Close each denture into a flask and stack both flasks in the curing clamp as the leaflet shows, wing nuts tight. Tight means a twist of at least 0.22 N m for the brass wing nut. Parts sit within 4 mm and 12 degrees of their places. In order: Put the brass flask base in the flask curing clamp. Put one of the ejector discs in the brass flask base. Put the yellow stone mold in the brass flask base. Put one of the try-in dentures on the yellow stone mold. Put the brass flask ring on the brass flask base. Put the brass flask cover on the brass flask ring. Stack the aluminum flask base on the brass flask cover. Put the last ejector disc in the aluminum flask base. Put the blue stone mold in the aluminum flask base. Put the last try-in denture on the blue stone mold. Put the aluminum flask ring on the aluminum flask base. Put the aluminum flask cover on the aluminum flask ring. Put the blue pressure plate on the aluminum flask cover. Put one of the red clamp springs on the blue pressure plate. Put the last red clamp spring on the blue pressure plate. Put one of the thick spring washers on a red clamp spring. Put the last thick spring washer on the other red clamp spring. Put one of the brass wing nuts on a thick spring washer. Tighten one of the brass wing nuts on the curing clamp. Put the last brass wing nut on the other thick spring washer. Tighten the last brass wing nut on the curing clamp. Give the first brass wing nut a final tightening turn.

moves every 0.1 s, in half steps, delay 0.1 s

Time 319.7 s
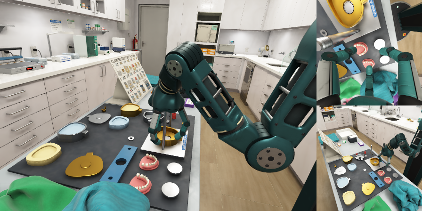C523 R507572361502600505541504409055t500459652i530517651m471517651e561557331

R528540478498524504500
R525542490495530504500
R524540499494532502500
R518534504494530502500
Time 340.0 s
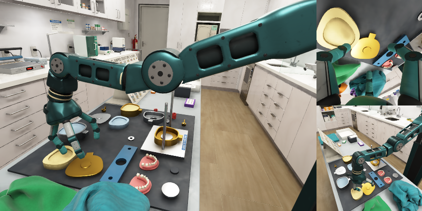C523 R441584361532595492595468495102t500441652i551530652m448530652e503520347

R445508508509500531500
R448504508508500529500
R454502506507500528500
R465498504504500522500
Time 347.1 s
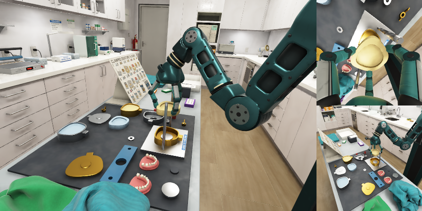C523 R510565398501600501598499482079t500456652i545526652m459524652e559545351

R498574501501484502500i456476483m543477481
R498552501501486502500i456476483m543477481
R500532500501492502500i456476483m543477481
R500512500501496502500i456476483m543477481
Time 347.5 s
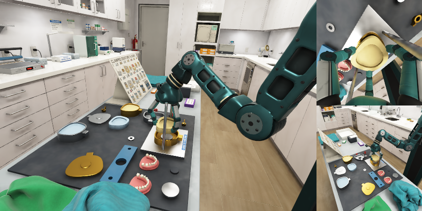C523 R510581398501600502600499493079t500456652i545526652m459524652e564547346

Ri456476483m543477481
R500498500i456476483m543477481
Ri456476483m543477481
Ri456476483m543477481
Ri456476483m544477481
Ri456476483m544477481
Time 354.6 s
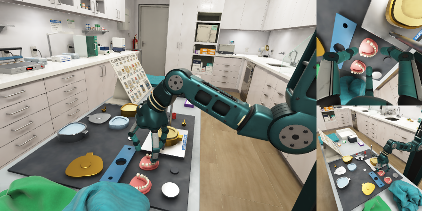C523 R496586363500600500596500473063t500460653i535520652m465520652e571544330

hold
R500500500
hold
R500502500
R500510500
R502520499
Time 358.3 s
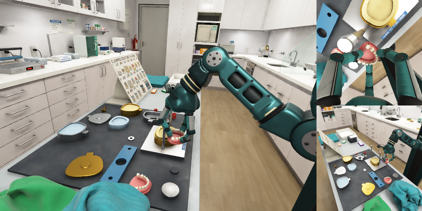C523 R519573368498600505600503494037t500474651i525514651m477513651e581544323

R540498545497504502500
R523502546498506501500
R503504549499506498500
R487506551
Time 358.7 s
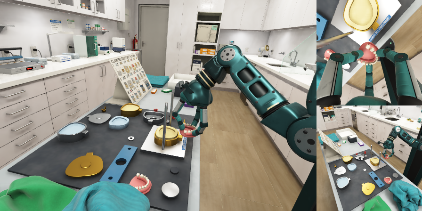C523 R528572377494600502599506492037t500474651i525514651m477513651e579544323

R463508557501502494500
R444512559504502492500
R436518555502504493500
R440524547500508497500
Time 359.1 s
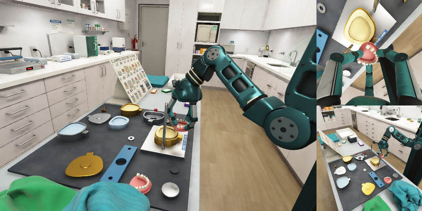C523 R522574389498600502599502489037t500474651i525514651m477513651e573544335

R456528532499512498500
R472528519497514500500i464478475
R486522508498514501500i464478475
R494514505500510503500i464478475
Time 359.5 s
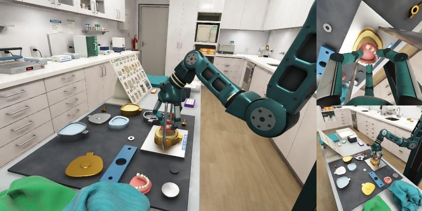C523 R512580396501600501598499482037t500474651i525514651m477513651e566542342

R500508500i464478475
R500504500i464477475
Ri464477475
Ri464477475
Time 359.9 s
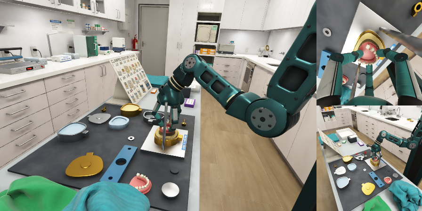C523 R511582397500600501597500478037t500474651i525514651m477513651e566542342

Ri464477475
Ri464477475m534480477
R500500500500502500500i464477475
R500504500i464477475
R500508500500502500500i464477475
R502510499i464477475
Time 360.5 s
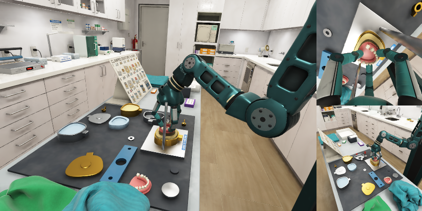C523 R511582397500600501597500477037t500474651i525514651m477513651e567542341

R502510499i464477475
R500510500i464477475
R500510500i464477475
R500510500i464477475m534480477
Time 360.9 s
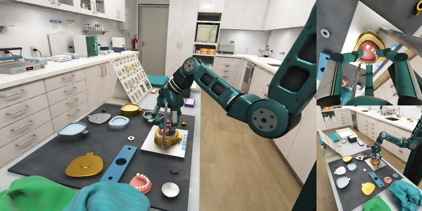C523 R511584397500600501597500476037t500474651i525514651m477513651e567542341

R500510500i464477475m534480477
R500510500i464477475
R500510500i464477475
Ri464477475
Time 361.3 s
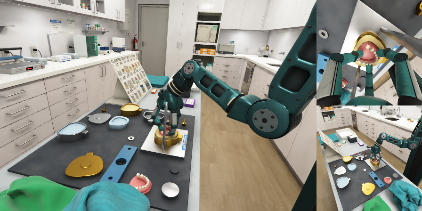C523 R511586397500600501597500476037t500474651i525514651m477513651e567542341

R500500500i464477475m534480477
Ri464477475
Ri464477475
Ri464477475
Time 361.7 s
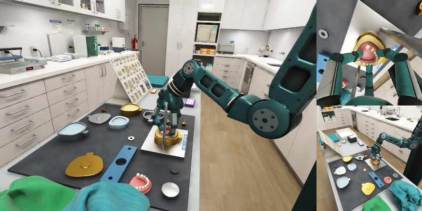C523 R511586397500600501597500476037t500474651i525514651m477513651e567542341

Ri464477474
Ri464477474
Rt500524489i472481483m527484485
R499500498t500508497i490493496m510494496
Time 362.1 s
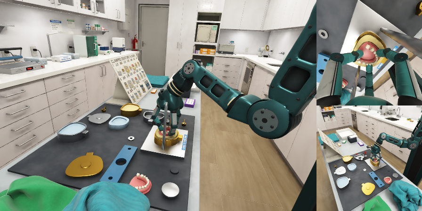C523 R511586397500600501597500476037t500474651i525514651m477513651e567542341

Rt500499500i500500501m500500501
Rt500499500i501500500m499501500
Rt500499500i501501500m499501500
R500502500t500499499i501501499m498501499
Rt500495500i504502500m495503500
Rt500493500i505503500m494504500
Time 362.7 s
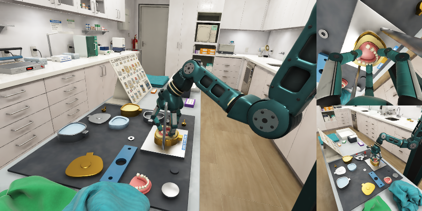C523 R511586397500600501597500476043t500471651i528516652m475515651e567542341

Rt500494501m493504501
Ri505503501m492504502
Rt500497501m493504501
R500498500t500498501i503502501m494503501
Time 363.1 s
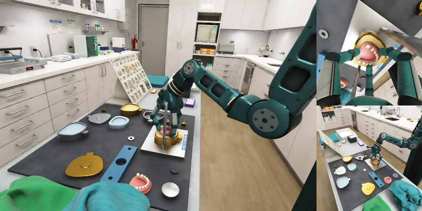C523 R511586397500600501597500476054t500465652i532518652m470517652e567542341

R500494500i501500501m497502501
R500494500t500503499i496498499m505497499
Rt500510498i488493497m514492497
Rt500501500i498499500m501499500
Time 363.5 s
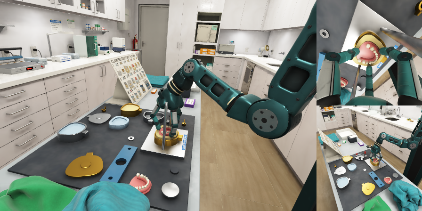C523 R511585397500600501597500476055t500465652i531518652m469518652e567542341

Rt500497501m498501501
R500498500
R500486500502498499500
R499470498502496499500
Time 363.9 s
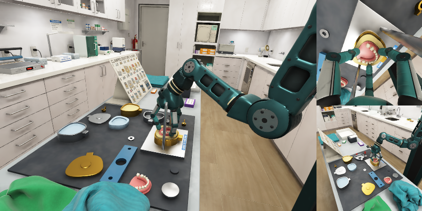C523 R512585397500600501597500476053t500464653i530517652m470518652e567542341

R497446500502494499500
R497426500502494499500t500498500i503502500m497502500
R494408499500496500500t500492500i508504500m493504500
R492404499t500487500i512507500m488507500
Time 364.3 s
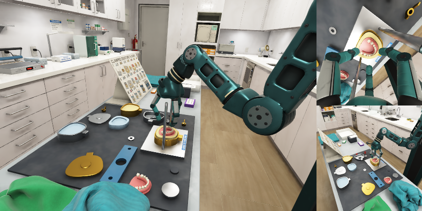C523 R511572397501600502598500480057t500463653i532518652m468518652e565542343

R487410503498498501500t500483500i515509500m485509500
R481424505t500482500i516509500m484509500
R475438507t500482500i516510500m484510500
R467452510498498501500t500486500i513507500m487507500
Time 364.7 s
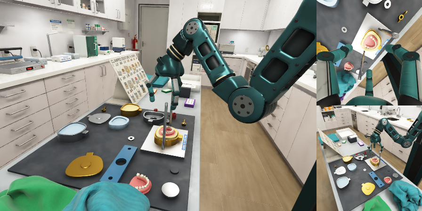C523 R508555397500600502598501481095t500443653i548528653m452528653e559538351

R454464516
R439470523500496500500
R424476529500496500500
R410482535501496502500
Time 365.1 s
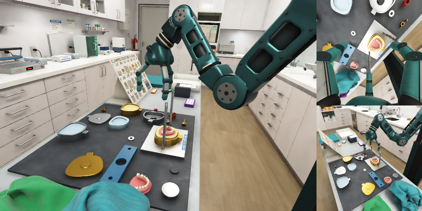C523 R497547401499600502599501484118t500432653i558534653m442534653e550533359

R406486538501494502500
R409488536501494502500
R421492532
R434494526502496503500
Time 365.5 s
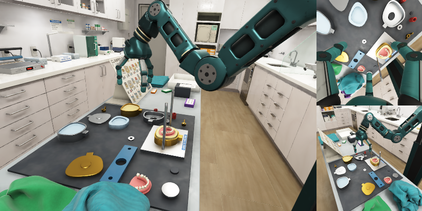C523 R478544408500600501599501487118t500432653i558534653m442534653e537523366

R455496520
R471498512
hold
R496498501
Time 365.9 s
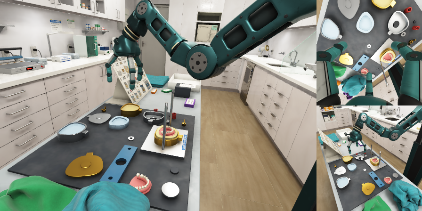C523 R469544412499600502599502489118t500432653i558534653m442534653e531517369

hold
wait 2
B499500501
B492500508
B480500521
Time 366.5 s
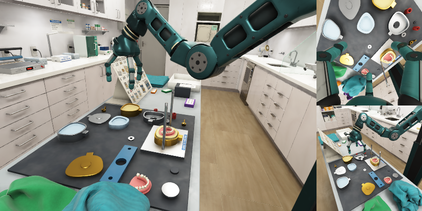C523 R469543412498600502599502489118t500432653i558534653m442534653e531517369

B465499536
R509494495 B452498549
B443497558
B439497562
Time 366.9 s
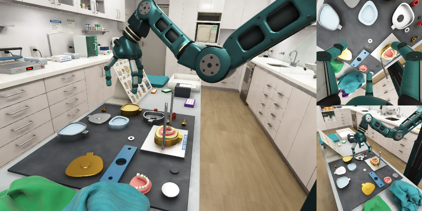C523 R474544399499600502600502498118t500432653i558534653m442534653e540517362

B438497562
R497502502 B442497558
B449497552
B460498540
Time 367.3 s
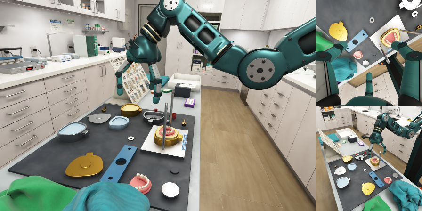C523 R489543375497600502599502516118t500432653i558534653m442534653e560517351

R496504501 B474499525
B489499509
R492504503 B498500493
R490506503499500498500 B501500478
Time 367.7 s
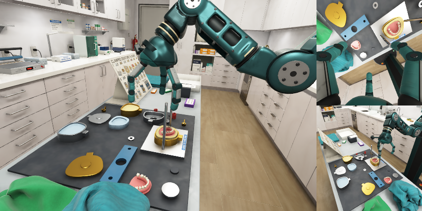C523 R498543365497600502597503524118t500432653i558534653m442534653e570517347

B501500463
B500500451
R508496504 B500500440
B500500431
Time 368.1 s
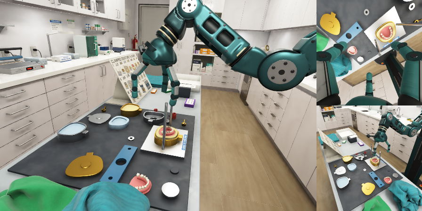C523 R500544379498600502599502515118t500432653i558534653m442534653e572517354

R501500502 B500500426
B500500424
R498502501 B500500426
B500500430
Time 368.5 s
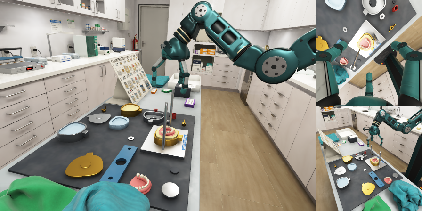C523 R515544409498600502600502494118t500432653i558534653m442534653e579517369

R503498500 B500500439
B500500450
R498498497 B500500463
R496500495 B500500477
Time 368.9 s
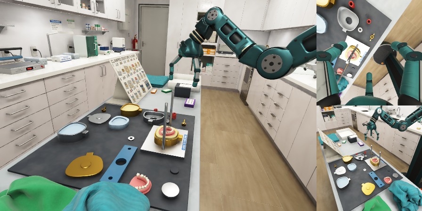C523 R532543432498600502597502476118t500432653i558534653m442534653e587517381

B502500491
R496500495 B510500498
B524500499
B538500496
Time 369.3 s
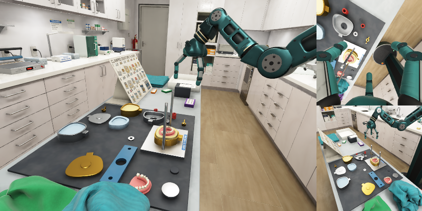C523 R535543436498600502596502472118t500432653i558534653m442534653e588517384

B550499495
B558499493
B562499494
R498502501 B560500494
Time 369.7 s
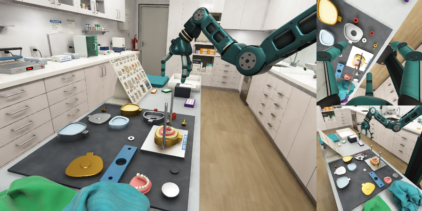C523 R518543444498600502595502470118t500432653i558534653m442534653e571517390

R504498499 B554500495
B545500495
B533500495
B517500497
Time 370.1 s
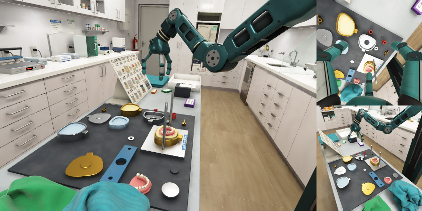C523 R497544453499600502595502469118t500432653i558534653m442534653e550517398

hold
hold
hold
hold
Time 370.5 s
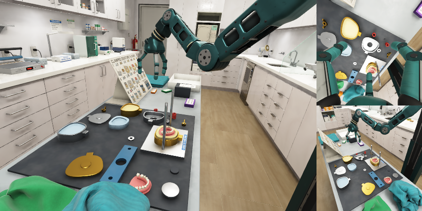C523 R494544454499600502595502468118t500432653i558534653m442534653e546517400

hold
R491504502t500501500
R487500503499496498500t500502500i499500500m501499500
R477496506499492498500t500509500i491495501m510494501
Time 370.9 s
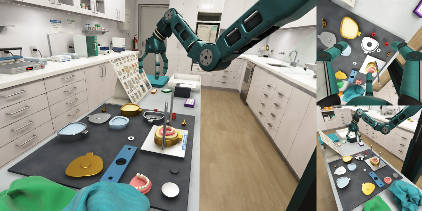C523 R494544454499600502595502468118t500432653i558534653m442534653e546517400

R450494511500488500500t500502500i499499500m502499500
R425494518500488500500t500505500i494496500m507496500
R409494520499488498500t500497499i502501499m497502499
R406496520499488498500
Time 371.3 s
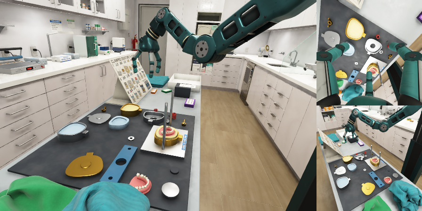C523 R485543457499600501597501475108t500437653i554531653m447531653e540509403

R424496516498490501500t500497500
R447494511498492501500
R468494505501496502500
R481496502
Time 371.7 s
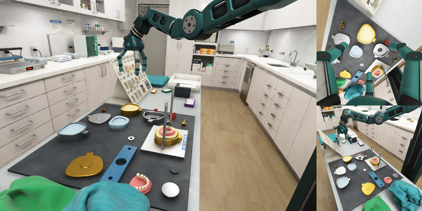C523 R469542460501600499598499482112t500435652i555532652m444532652e530491408

R491500502
hold
hold
hold
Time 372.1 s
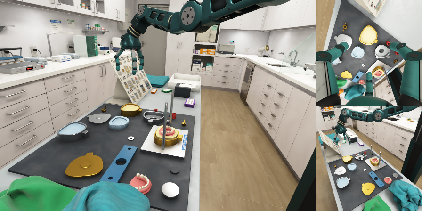C523 R467542460500600500598500483112t500435653i555532652m444532652e528487408

hold
hold
R500506500e500506500
R500518500e500516500
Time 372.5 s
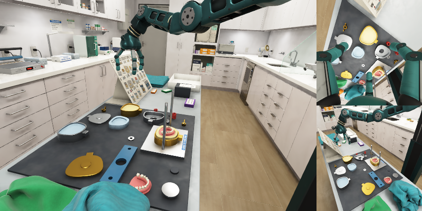C523 R467542460500600500598500483112t500435653i555532652m444532652e528487408

R500530500e500530500
R500540500e500538500
R500550500e500542500
R500550500e500540500
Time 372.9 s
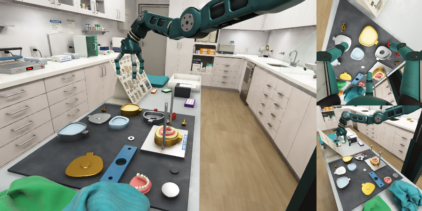C523 R467548460500600500598500482112t500435653i555532652m444532652e528493408

R500542500e500538500
R500538500e500538500
R500536500e500538500
R500536500e500538500
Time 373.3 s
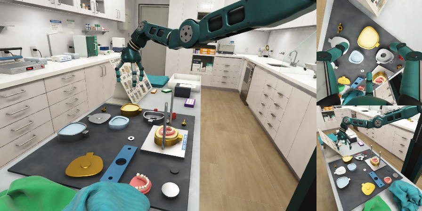C523 R467557460500600500598500482112t500435653i555532652m444532652e528501408

R500538500e500540500
R500538500e500540500
R500538500e500540500
R500538500e500540500
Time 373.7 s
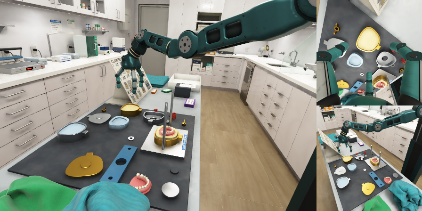C523 R467565460500600500598500482112t500435653i555532652m444532652e528509408

R500540500e500540500
R500540500e500540500
R499542498e500542500
R499542498e500542500
